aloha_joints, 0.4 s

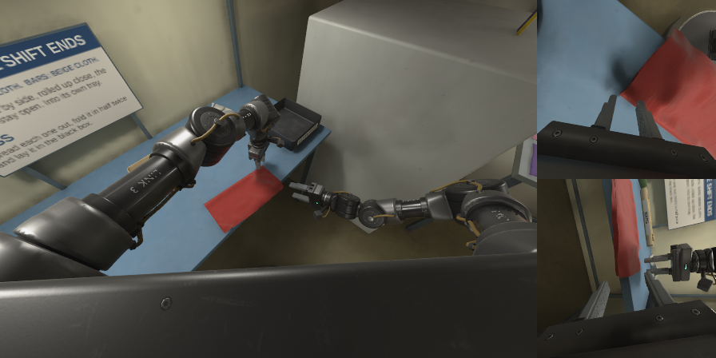R joints 49 46 -114 101 29 1 -38, 472 -128 24, 51 80 -31, 17 26 95, 61. L joints 80 -19 -128 25 -65 27 29, 614 7 36, -2 0 -100, -91 42 2, 35. Torso joints 839. Base. Head -3 57. Camera 120 -4 671, 54 -3 -84, -5 -100 0
[1.388, -0.334, -2.238, 0.441, -1.128, 0.470, 0.499, 0.31, 0.863, 0.804, -1.992, 1.755, 0.512, 0.009, -0.656, 0.56, 0.839, 0.000, 0.000, 0.000, -0.051, 1.001]

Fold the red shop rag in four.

[1.366, -0.398, -2.470, 0.353, -1.029, 0.684, 0.849, 0.38, 0.862, 0.804, -1.992, 1.753, 0.513, 0.010, -0.656, 0.56, 0.839, 0.000, 0.000, 0.000, -0.052, 1.001]
